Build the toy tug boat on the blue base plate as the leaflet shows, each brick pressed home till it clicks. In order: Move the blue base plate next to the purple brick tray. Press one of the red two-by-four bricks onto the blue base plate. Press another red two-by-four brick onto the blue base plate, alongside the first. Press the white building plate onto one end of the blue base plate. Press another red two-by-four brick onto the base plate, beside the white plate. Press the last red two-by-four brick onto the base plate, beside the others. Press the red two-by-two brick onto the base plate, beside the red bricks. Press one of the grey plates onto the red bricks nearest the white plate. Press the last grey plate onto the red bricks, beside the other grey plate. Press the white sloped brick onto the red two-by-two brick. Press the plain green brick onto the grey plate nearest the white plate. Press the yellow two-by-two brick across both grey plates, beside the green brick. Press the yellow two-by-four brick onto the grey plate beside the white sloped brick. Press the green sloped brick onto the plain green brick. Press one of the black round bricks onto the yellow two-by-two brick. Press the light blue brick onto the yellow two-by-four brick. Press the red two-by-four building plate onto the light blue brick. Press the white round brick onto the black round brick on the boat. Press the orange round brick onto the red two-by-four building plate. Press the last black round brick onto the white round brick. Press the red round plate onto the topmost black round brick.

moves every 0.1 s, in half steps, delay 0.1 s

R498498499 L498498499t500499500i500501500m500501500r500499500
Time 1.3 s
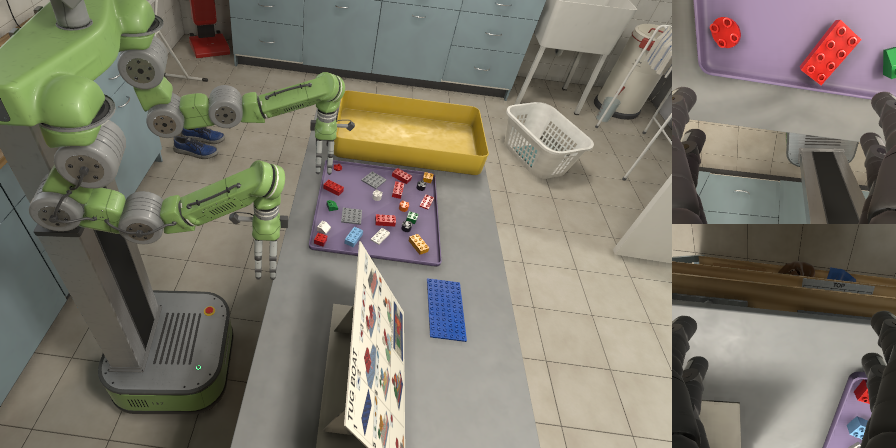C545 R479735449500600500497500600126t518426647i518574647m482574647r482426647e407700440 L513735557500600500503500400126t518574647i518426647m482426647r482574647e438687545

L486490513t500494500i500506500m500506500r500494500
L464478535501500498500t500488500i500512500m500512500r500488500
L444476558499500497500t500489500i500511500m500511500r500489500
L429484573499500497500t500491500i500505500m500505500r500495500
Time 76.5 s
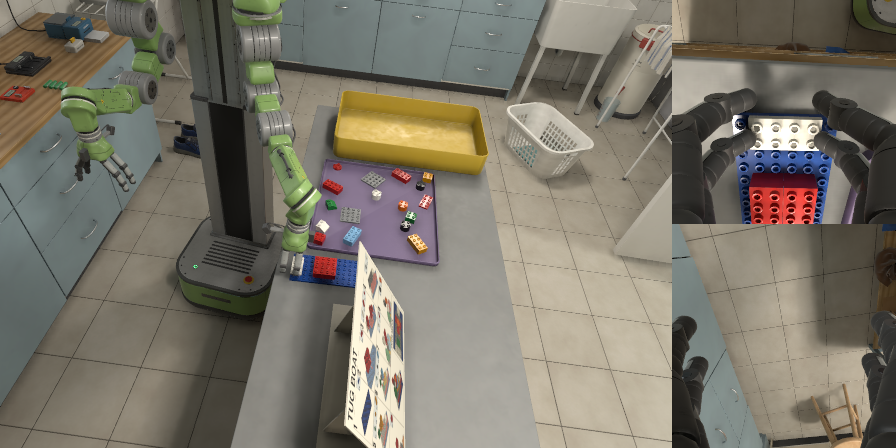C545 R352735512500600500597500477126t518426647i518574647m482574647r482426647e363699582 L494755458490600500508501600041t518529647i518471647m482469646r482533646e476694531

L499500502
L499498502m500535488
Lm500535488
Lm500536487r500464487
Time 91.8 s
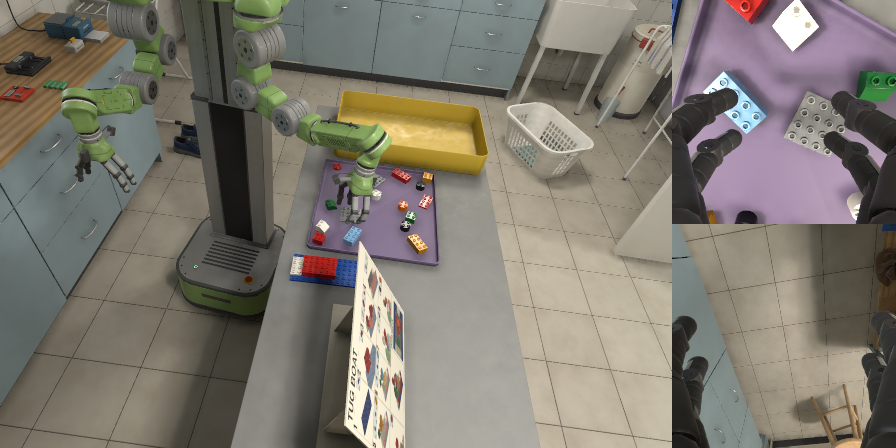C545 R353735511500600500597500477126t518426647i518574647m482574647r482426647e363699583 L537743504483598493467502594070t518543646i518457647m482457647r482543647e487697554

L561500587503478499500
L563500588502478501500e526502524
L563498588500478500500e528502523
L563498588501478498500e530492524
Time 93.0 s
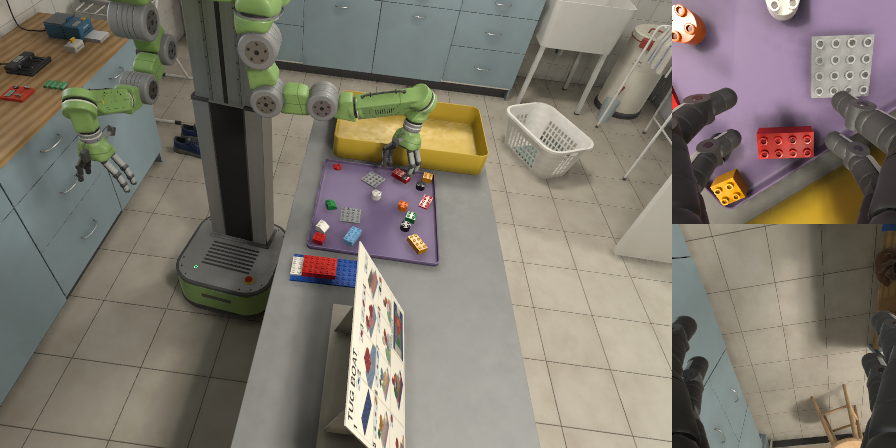C545 R353735511500600500597500477126t518426647i518574647m482574647r482426647e363699582 L578744560486598485426500568071t518543646i518457647m482456647r482543646e509692572

L513512519501494498500
L503506504
hold
hold
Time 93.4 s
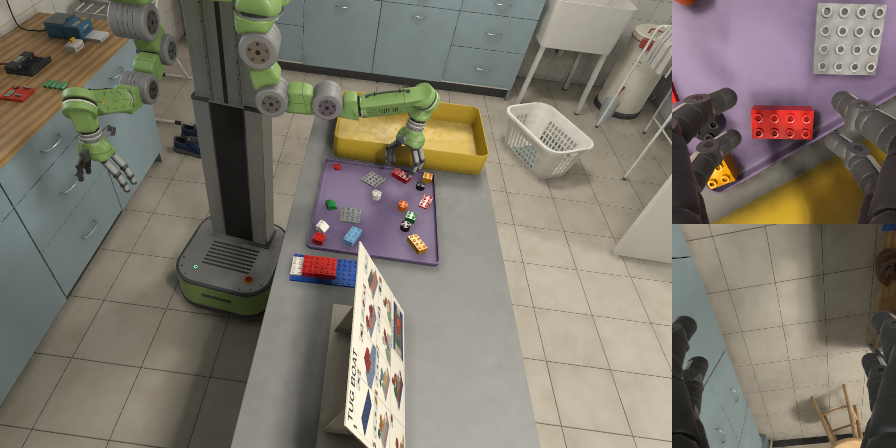C545 R353735511500600500597500477126t518426647i518574647m482574647r482426647e363699582 L581746564487598485424500565071t518543646i518457647m482456647r482543646e513693574

hold
L499500502
Lt500498500i500502500m500502500r500498500
L500516500501500498500t500492500i500507500m500507500r500493500
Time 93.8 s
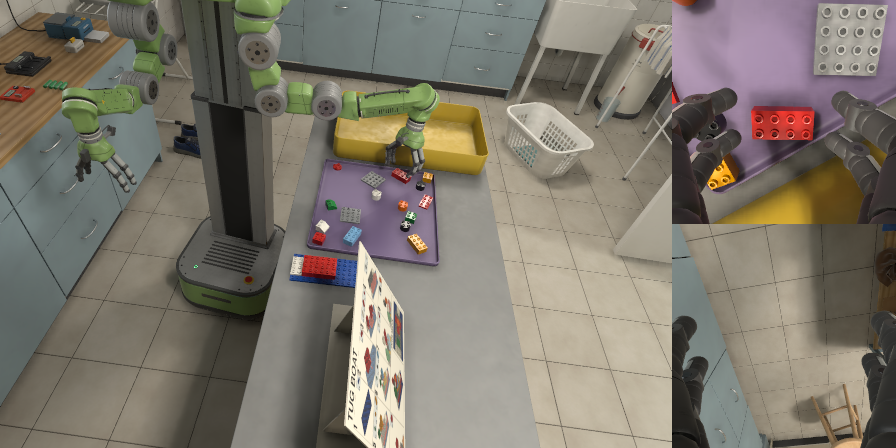C545 R353735511500600500597500477126t518426647i518574647m482574647r482426647e363699582 L581746564487598485424500565071t518543646i518457647m482456647r482543646e512693574

Re500498500 L501536498t500488500i500512500m500512500r500488500e499530497
L498536499t500488500i500512500m500512500r500488500
L497518501t500498500i500504500m500504500r500496500
L499506502t500493499i500511498m500511498r500489498
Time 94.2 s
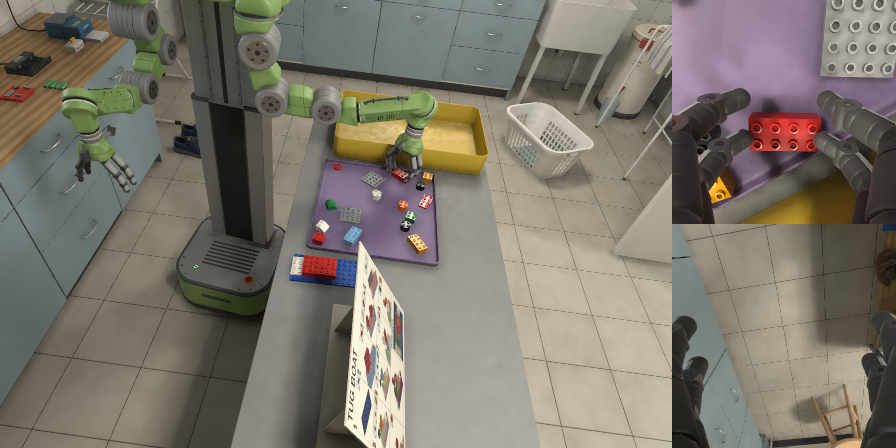C545 R353735511500600500597500477126t518426647i518574647m482574647r482426647e363699583 L582752563488598486424500565047t518531646i518468647m482467647r482533646e512697574

Lt500486497i500520495m500520495r500479495
Lt500481495i500525492m500527492r500472492
Lt500503501i500495501m500503500r500496500
Li500486504r500495500
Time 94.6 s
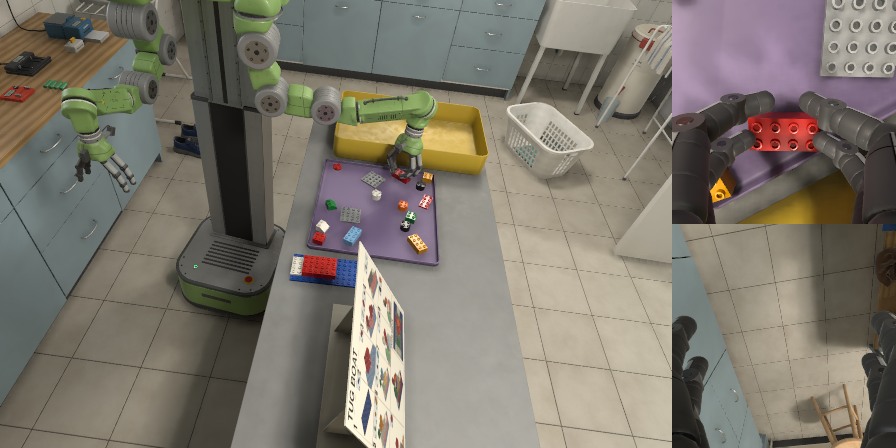C545 R352735511500600500597500477126t518426647i518574647m482574647r482426647e363699583 L582752563488598486424500565012t518516643i518488641m482469646r482533646e513697573

Lt500511503m500504500r500494500
Lr500493501
Lm500505500r500492500
Lr500491500
L497506501m500506500r500491500
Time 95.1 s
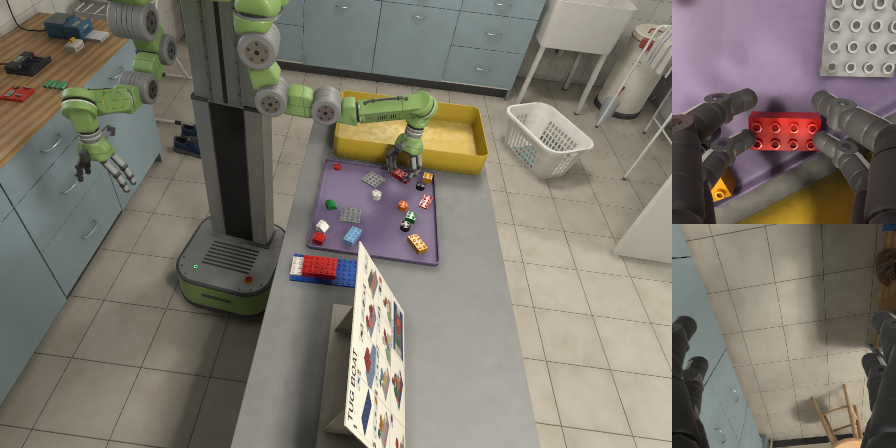C545 R352735511500600500597500477126t518426647i518574647m482574647r482426647e363699583 L582752563488598486424500565040t518528646i518472646m482469647r482532647e513697573

Lr500490499
L497504501m500507499r500489499
L494490494m500508499
L489470482499504502500r500488498
L476460457500512500500m500509498
L461466427500518500500m500511497
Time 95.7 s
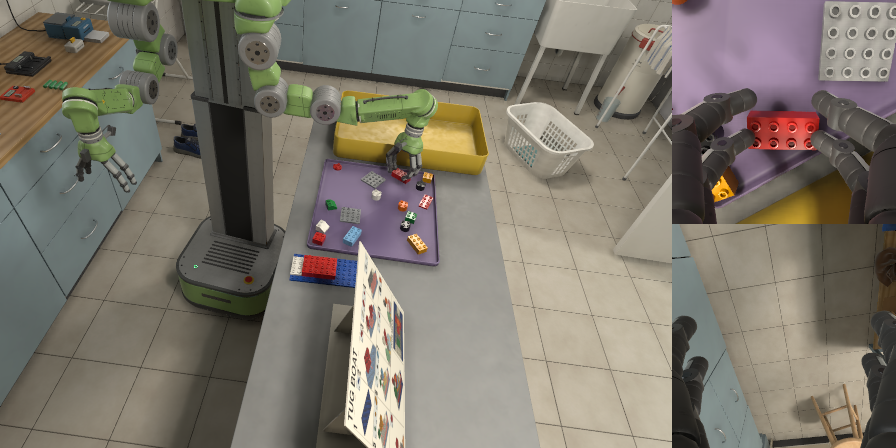C545 R353735511500600500597500477126t518426647i518574647m482574647r482426647e363699583 L581749561488598486424500565041t518528646i518472646m482468648r482531648e512696573

L450480410499522502500r500488497
L448490404499524502500m500512497
L448496404499524502500m500513497r500487497e474504465
L450496405499524502500m500514497e477504464
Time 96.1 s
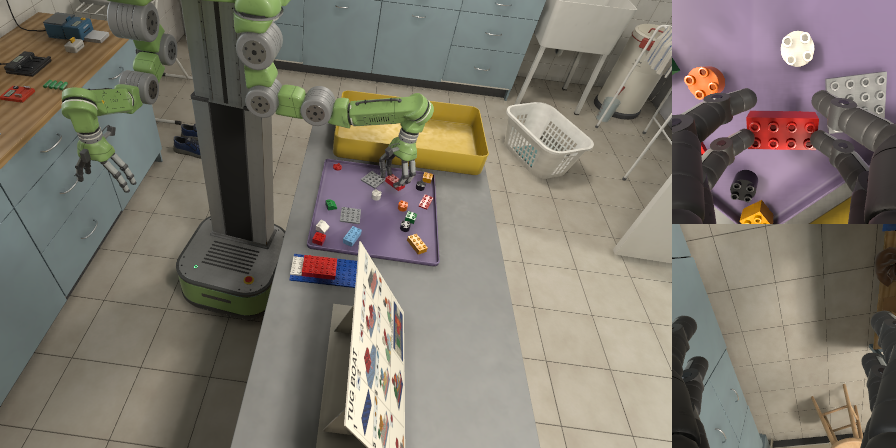C545 R352735511500600500597500477126t518426647i518574647m482574647r482426647e363699583 L571744543486598488436500576041t518528646i518472646m482467647r482531648e505694566

L450496405499526502500r500487496e481500464
L450494405497526501500m500515496r500486496e483498465
L448494404497524501500m500516496e484496463
L448494404499524502500e488496461
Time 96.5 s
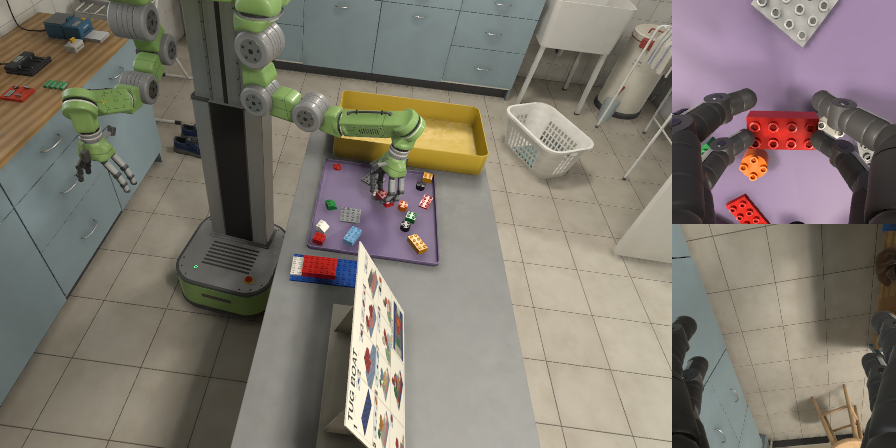C545 R353735511500600500597500477126t518426647i518574647m482574647r482426647e363699583 L560744522484598491451500587041t518528646i518472646m482468647r482531647e500694558

L450494405499524502500m500517495r500485495e491496458
L450494405497524501500m500518495r500484495e492494457
L452494406498524499500e493492455
L451496408500524500500m500518495r500482495e496492450
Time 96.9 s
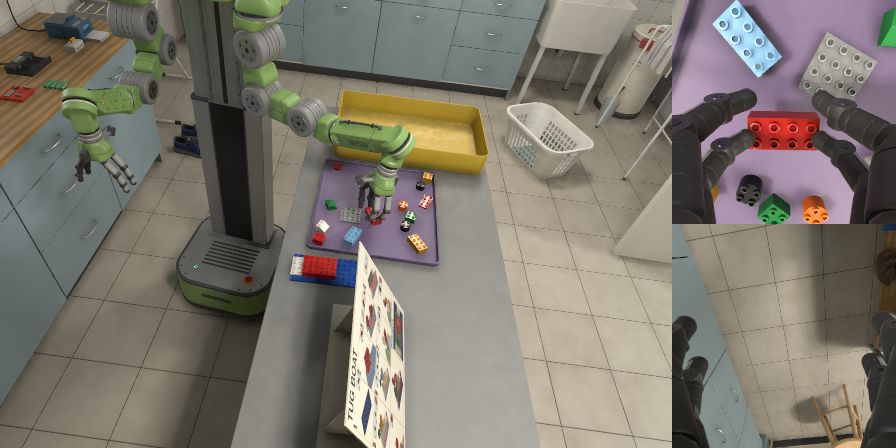C545 R353735511500600500597500477126t518426647i518574647m482574647r482426647e363699583 L549743501482598494468500595041t518528646i518472646m482468647r482532647e498693548

L449494407497524501500m500519495e497492448
L450494405497524501500r500481494e497490443
Re501498498 L452494406497524501500m500520494e499488440
L452494406497524501500r500480494e499484437
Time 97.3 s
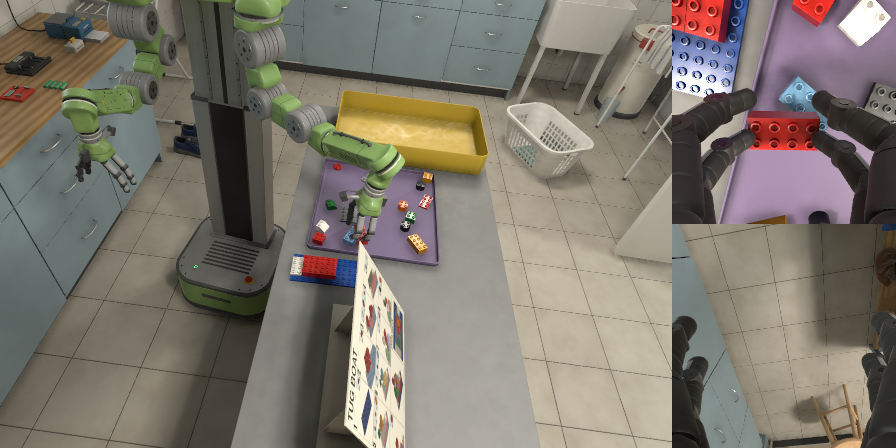C545 R353735511500600500597500477126t518426647i518574647m482574647r482426647e363699583 L539743480481598498486499599041t518528646i518472646m482468647r482532647e498691537

L454496410498522499500m500521494r500479494e496484438
Re499500497 L457500418498520499500e495488440
L468506443498514499500m500522493r500478494
L483510472498508499500m500523493
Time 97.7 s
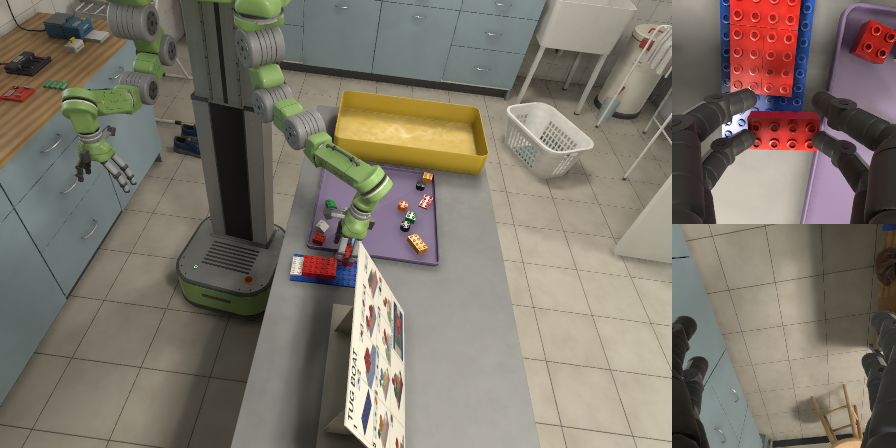C545 R353735511500600500597500477126t518426647i518574647m482574647r482426647e363699583 L528742460480598502503499600041t518528646i518472646m482468647r482532647e497687523

L493508492r500477493
Lm500524492r500476493
hold
L501498503m500525492r500475493
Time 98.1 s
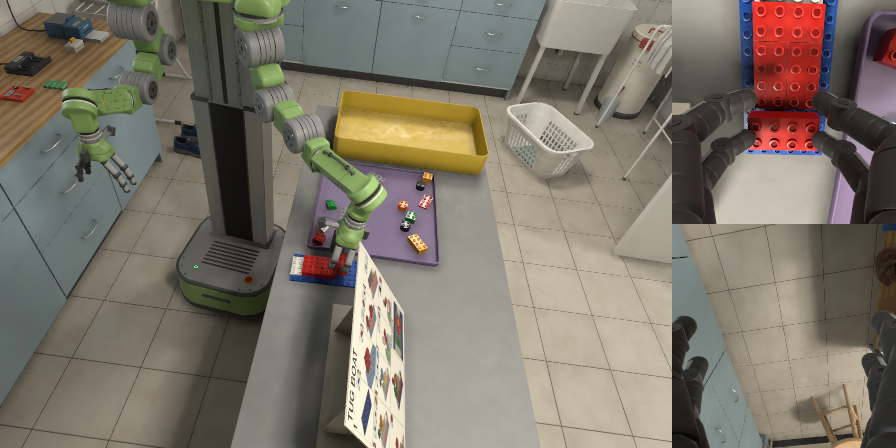C545 R353735511500600500597500477126t518426647i518574647m482574647r482426647e363699583 L526744456481598502507499600041t518528646i518472646m482468647r482532647e497687520

hold
Lm500526491r500474492
Lr500473492
Lm500527491
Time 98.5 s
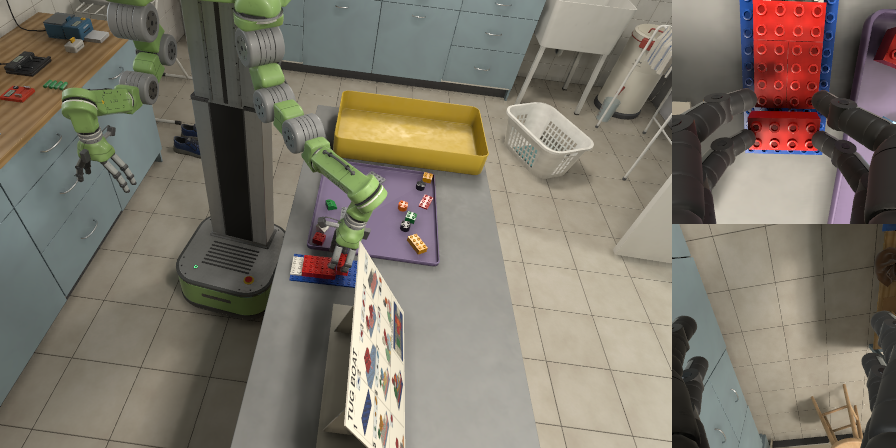C545 R353735511500600500597500477126t518426647i518574647m482574647r482426647e363699583 L526744455481598502507500600041t518528646i518472646m482468647r482532647e497687520

L500500504498502499500r500472492
L499506506496502495500m500528490r500471491
L499512506497500494500
L497516505498500495500m500529490r500470491
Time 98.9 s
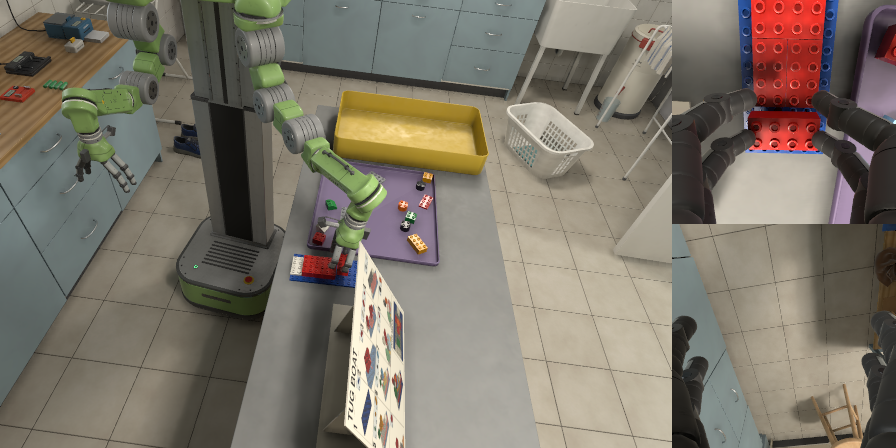C545 R353735511500600500597500477126t518426647i518574647m482574647r482426647e363699583 L527745456482598500508501600041t518528646i518472646m482469647r482532647e496689521

L496516503
L495514502m500530490r500469490
L495510502
L496510503m500531489r500468489
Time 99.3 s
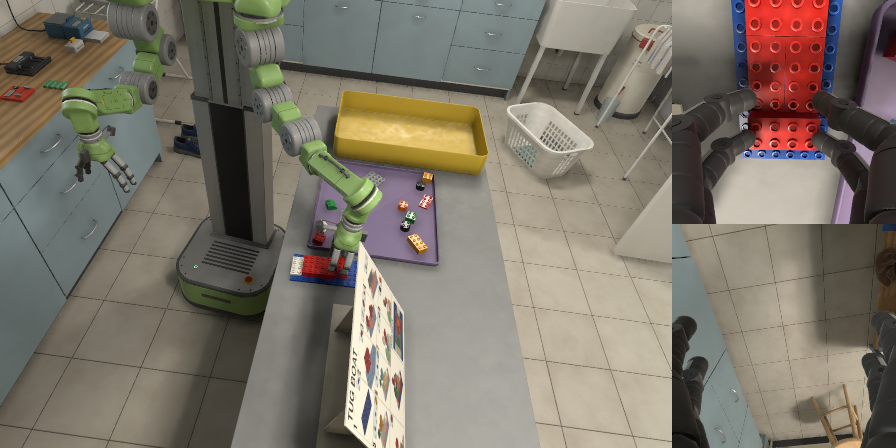C545 R353735511500600500597500477126t518426647i518574647m482574647r482426647e363699583 L526749456484599500508501600041t518528646i518472646m482469647r482532647e495692521

L498508503
Lm500532488r500467488
Lr500466488
Lm500533488
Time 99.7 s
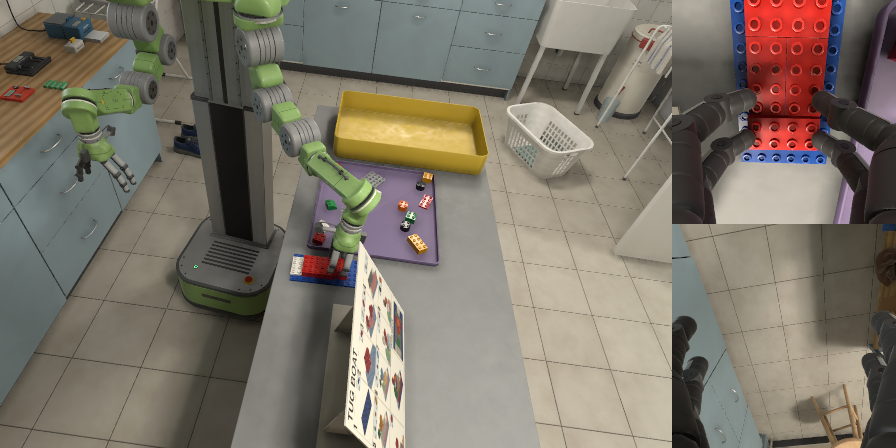C545 R352735511500600500597500477126t518426647i518574647m482574647r482426647e363699583 L526750456485599500508501600041t518528646i518472646m482468647r482532647e495693521

hold
Lm500534487r500465487
L498502503
L497500505m500535487r500464486
L497502505
L498504503m500536486r500463485
hold
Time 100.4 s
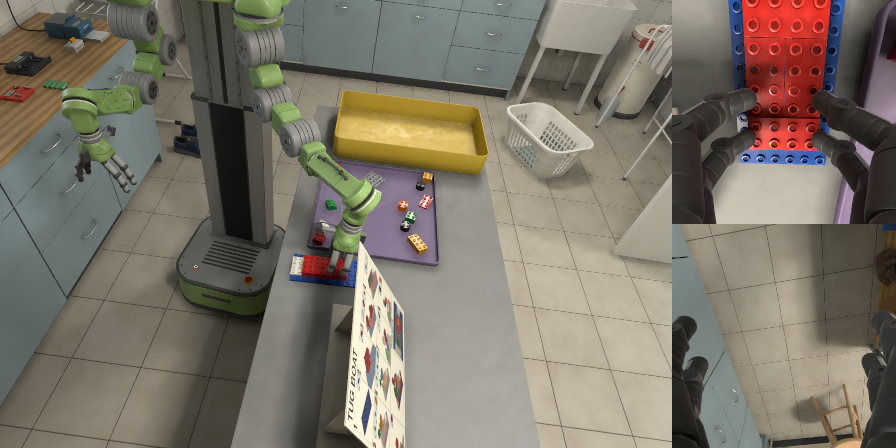C545 R353735511500600500597500477126t518426647i518574647m482574647r482426647e363699583 L526750456485599500508501600041t518528646i518472646m482468647r482532647e494693522

Lm500537486r500462485
Lm500537485
Lm500538485r500461484
L498506503
L498516503
L498526503m500539484r500460484
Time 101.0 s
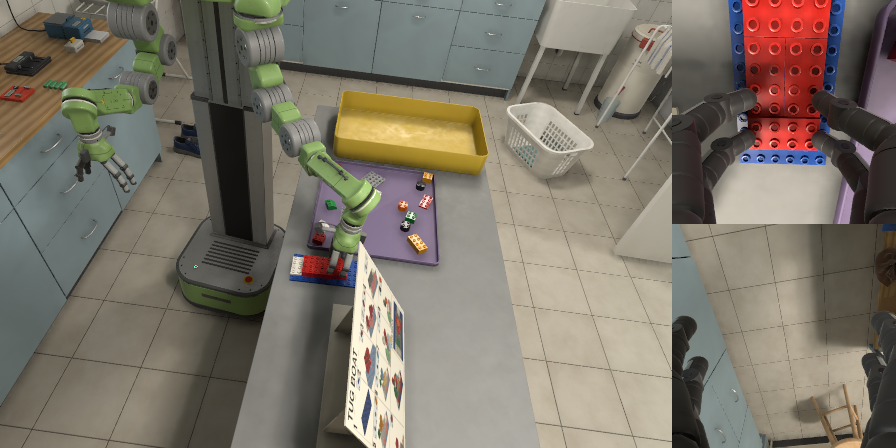C545 R353735511500600500597500477126t518426647i518574647m482574647r482426647e363699583 L526751456485599500508502600041t518528646i518472646m482468647r482532647e495693522

L498534503
L498538503
L499544502
L499548502
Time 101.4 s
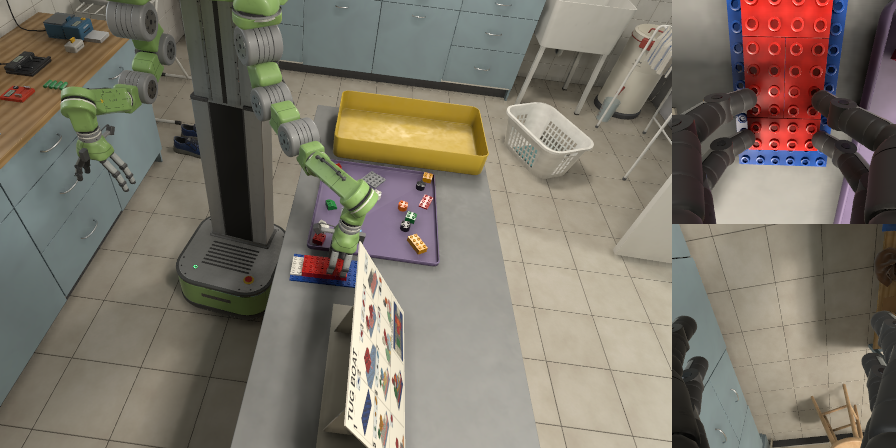C545 R352735512500600500597500477126t518426647i518574647m482574647r482426647e363699583 L526752456487599499508502600041t518528646i518472646m482468647r482532646e494694521

L500546504498502508500
L500546504498502508500
L499546502505502507500r500460486
L499546502508502507500t500501500r500460487
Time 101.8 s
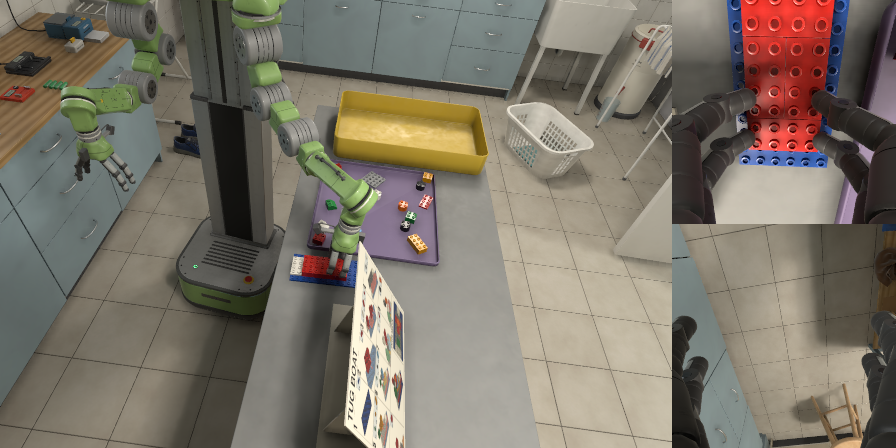C545 R352735512500600500597500477126t518426647i518574647m482574647r482426647e363699583 L526752456487599498507503600041t518528646i518471646m482468647r482533645e494694522

L500546504503502506500r500460487
L499540506499502506500
L499530506r500460487
L500518504t500500501r500460488
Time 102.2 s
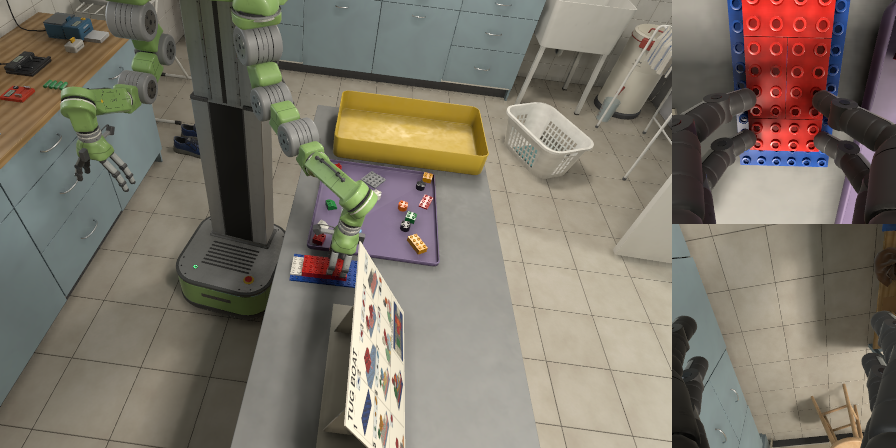C545 R352735512500600500597500477126t518426647i518574647m482574647r482426647e363699582 L526752456487599499508502600042t518529646i518471646m482469646r482533646e495693521

L500506504
L499500506
L499500506
Lt500500499
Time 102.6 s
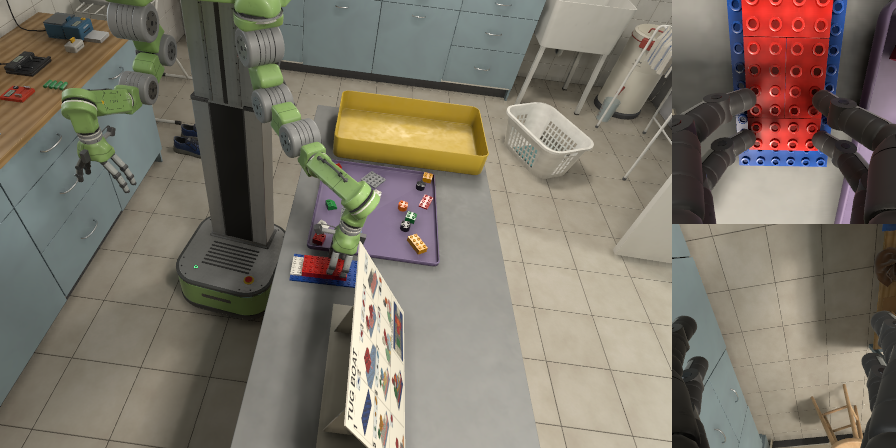C545 R353735511500600500597500477126t518426647i518574647m482574647r482426647e363699582 L526751456485599501508501600042t518529647i518471646m482469647r482532647e494693521

hold
L498502503
Lt500503500i500498500m500537485r500464486
Lt500508500i500492500m500532487r500469488
Lt500513500i500487500m500526490r500475491
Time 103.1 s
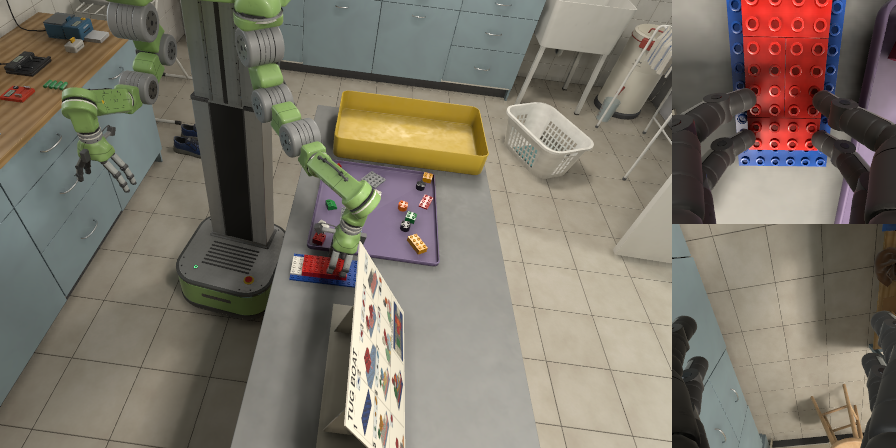C545 R353735511500600500597500477126t518426647i518574647m482574647r482426647e363699583 L526751456485599500508501600043t518529646i518471646m482468647r482532647e495693522

L498500503t500516500i500483500m500519493r500483494
L498498503t500517500i500482500m500511496r500491497
Lm500506498r500495499
L499496502m500502499r500498499
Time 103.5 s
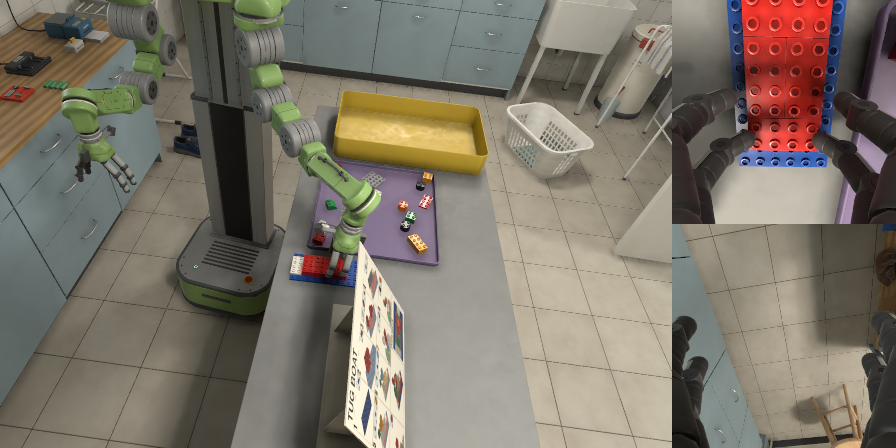C545 R353735511500600500597500477126t518426647i518574647m482574647r482426647e363699583 L526751456484599500508501600078t518547647i518454647m482469646r482533646e495693522

Lm500498500r500502500
Lm500493501r500506501
Lm500483501r500515501
Lm500481501r500518500
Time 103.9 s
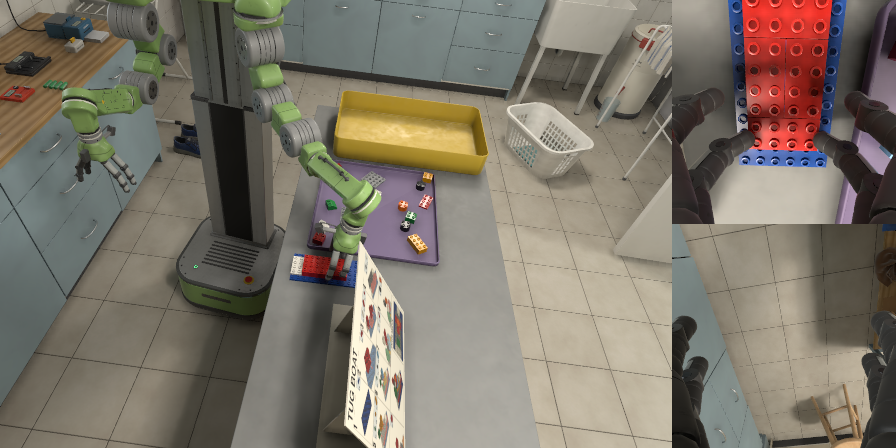C545 R353735511500600500597500477126t518426647i518574647m482574647r482426647e363699583 L526751456484599500508501600090t518553646i518447647m482467646r482534646e495693522

Lm500485500r500514499
Lr500508499
L498496503r500504500
L496496503
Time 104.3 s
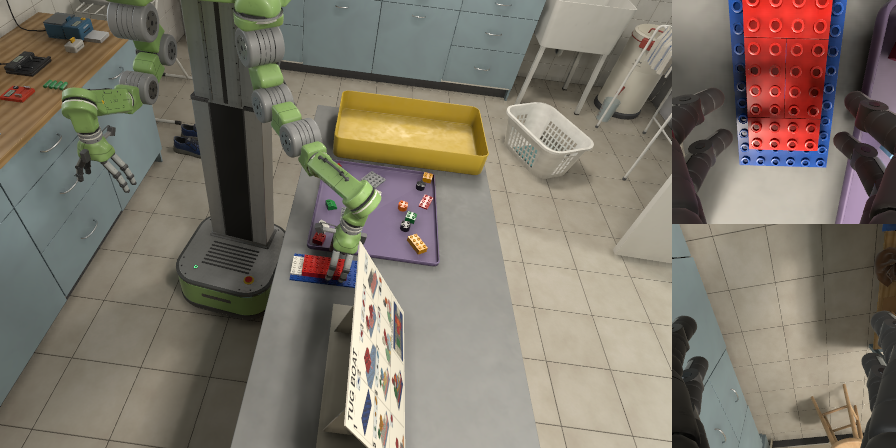C545 R353735511500600500597500477126t518426647i518574647m482574647r482426647e363699583 L526751456484599500508502600090t518553646i518447647m482448647r482551646e495693522

hold
L498498503
hold
hold
L498488503t500494500i500505500m500504500r500496500
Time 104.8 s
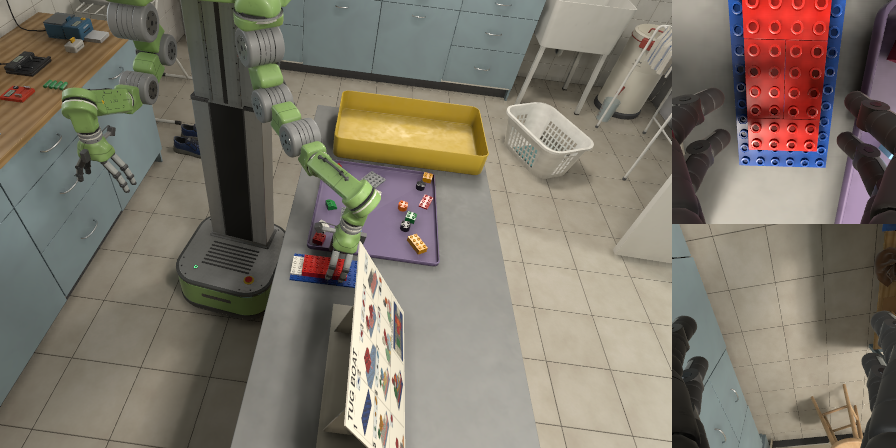C545 R353735511500600500597500477126t518426647i518574647m482574647r482426647e363699583 L526751456484599500508502600090t518553646i518447647m482447647r482554647e495693522

L497478505t500488500i500510500m500510500r500490500
L492472514500502500500t500488500i500512500m500512500r500488500
L487470523500506500500i500512500m500512500r500488500
L480474535502510501500t500496500i500512500m500512500r500488500
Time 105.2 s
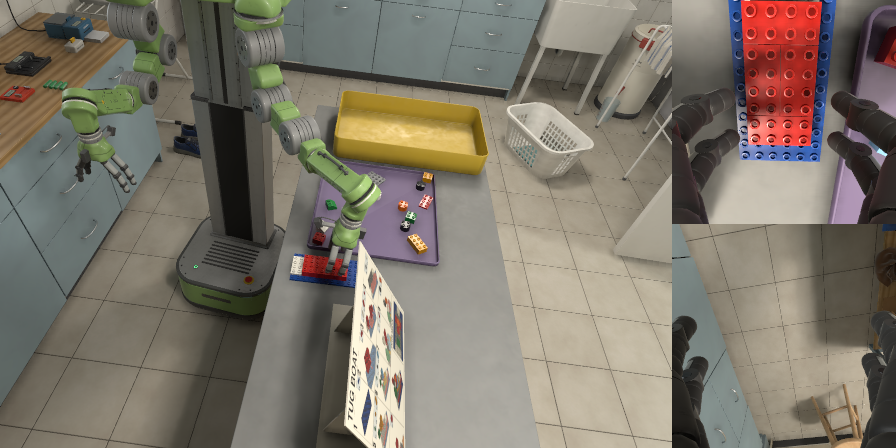C545 R353735511500600500597500477126t518426647i518574647m482574647r482426647e363699583 L525747458484599500510502600069t518542646i518457647m482457647r482544647e494692523

L474482545501512503500t500497500i500512500m500512500r500488500
L472490549501512503500t500493500i500512500m500512500r500488500
L472494551503514502500t500489500i500512500m500512500r500488500
L472496551503514502500t500488500i500510500m500510500r500489500
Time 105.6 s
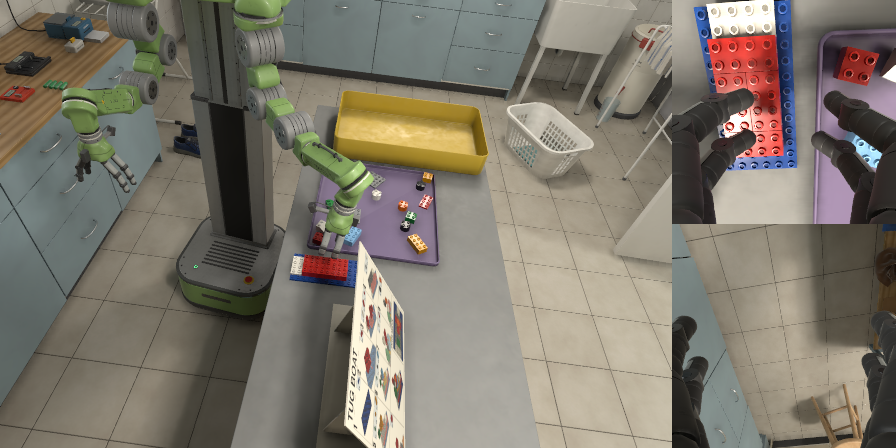C545 R353735511500600500597500477126t518426647i518574647m482574647r482426647e363699583 L520743467484599501518502598048t518535646i518471647m482471647r482530647e490693530

L472498553503514502500t500488500i500505500m500505500r500495500
L472500553503514504500t500499500
L472500551503514504500t500495499i500509498m500510498r500491498e477498537
L474502545502514501500t500498500i500502500m500502500r500498500e479498534
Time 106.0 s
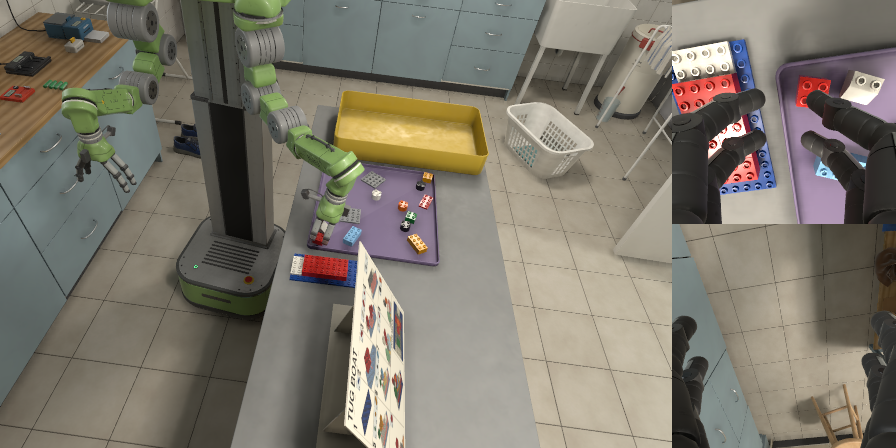C545 R353735511500600500597500477126t518426647i518574647m482574647r482426647e363699583 L514743478483598504528501596031t518525647i518478647m482478647r482522647e484694539

L477506540502512501500t500495499i500505498m500505498r500494498
L482510531503508502500t500490497i500513495m500512495r500487495
L490508522502506501500t500499501i500497501m500497501r500502501
L494508510r500506502
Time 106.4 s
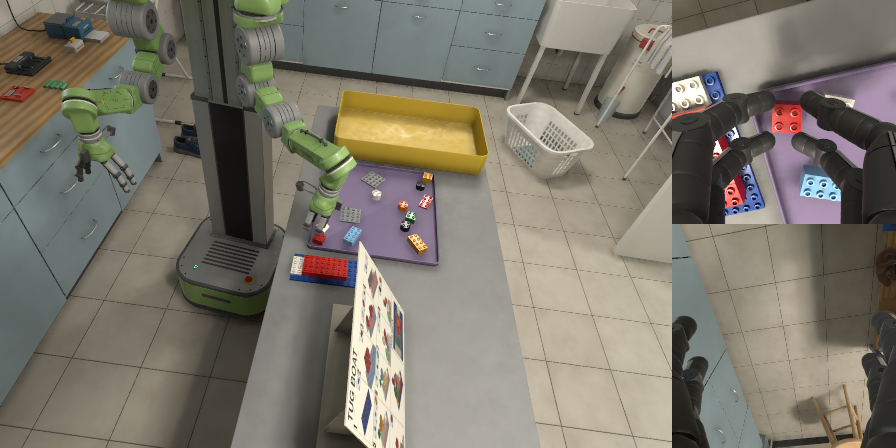C545 R352735511500600500597500477126t518426647i518574647m482574647r482426647e363699583 L510745486483598506536500593012t518517645i518488643m482488643r482512643e480695546

L496508507t500504502i500491503
L498504503
Lm500499500
hold
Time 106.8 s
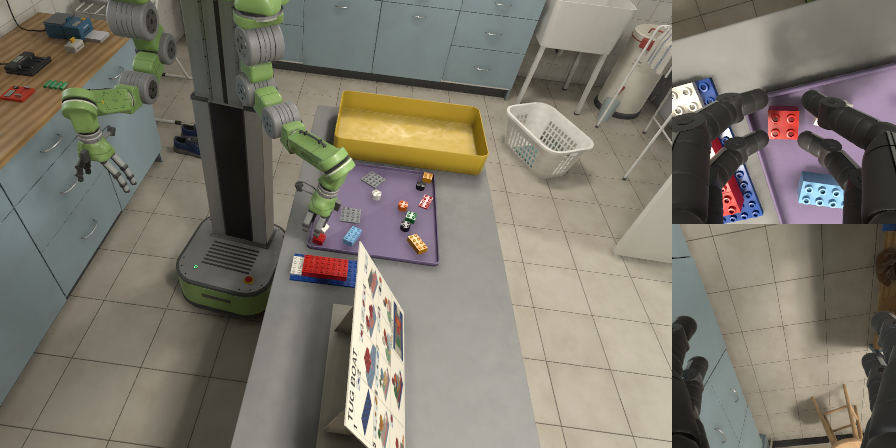C545 R353735511500600500597500477126t518426647i518574647m482574647r482426647e363699583 L509746487483598507536500593025t518520647i518480646m482480647r482520646e479696547

hold
L498512503
L498528503501500503500
L499530502
L500520500
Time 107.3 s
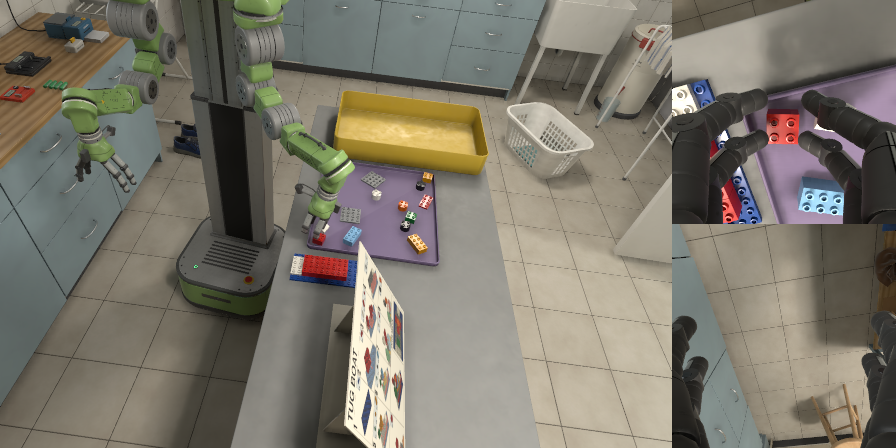C545 R353735511500600500597500477126t518426647i518574647m482574647r482426647e363699583 L509749487482598507536500593025t518520647i518480647m482480647r482520646e479698547

L499510502
hold
hold
L498498503
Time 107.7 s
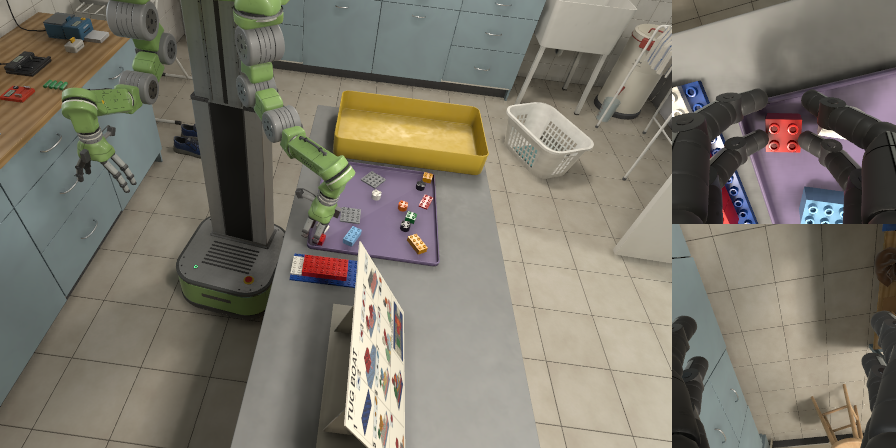C545 R353735511500600500597500477126t518426647i518574647m482574647r482426647e363699583 L509752487481598507536500593025t518520647i518480647m482480647r482520646e479699547

Lt500497500i500503500m500503500r500498500
L499500502t500494500i500505500m500505500r500496500
Lm500505500r500496500
L499500502t500499499i500502499m500503499r500497499
Lt500497498i500506497m500508497r500492497
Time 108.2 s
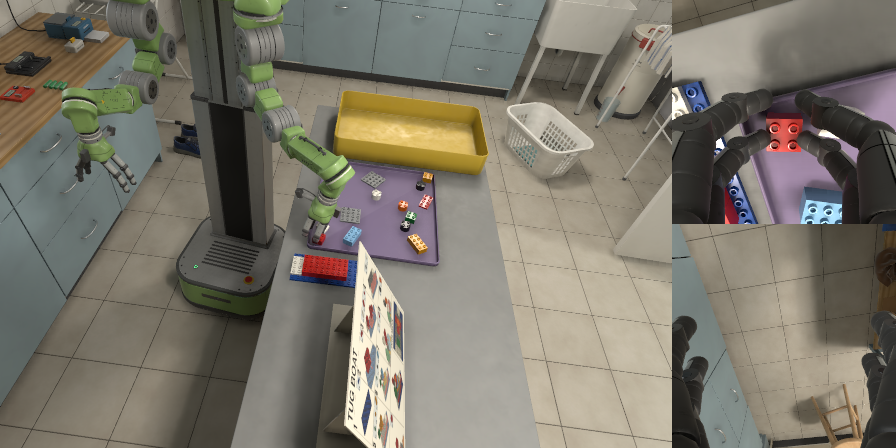C545 R353735511500600500597500477126t518426647i518574647m482574647r482426647e363699583 L509752487482598507536500593015t518515647i518484647m482482647r482519647e479699547

L499502502r500492497
Lt500495498i500507498m500510497r500490497
Lt500495499i500506499m500511497r500489497
Lt500496499i500505499m500512496r500488496
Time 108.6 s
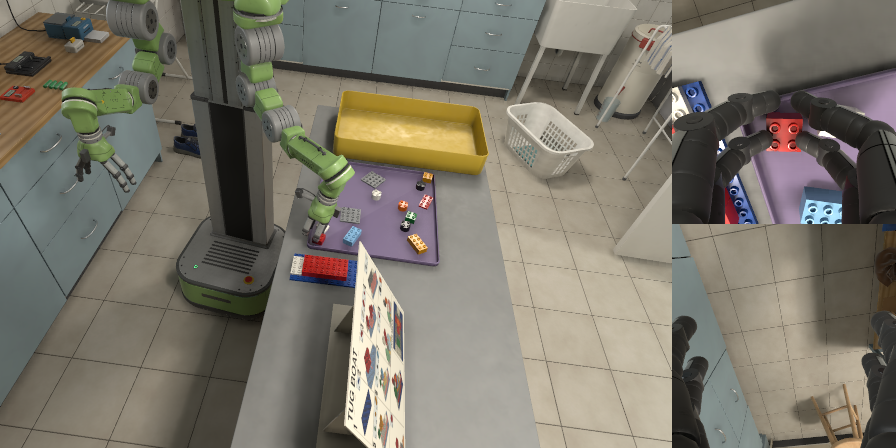C545 R352735511500600500597500477126t518426647i518574647m482574647r482426647e363699583 L509752487482598507536500593005t518511644i518490644m482483646r482518646e479699547

hold
hold
Lt500506502i500492503m500502500r500496500
Lt500506503
Li500493503m500503500r500495500
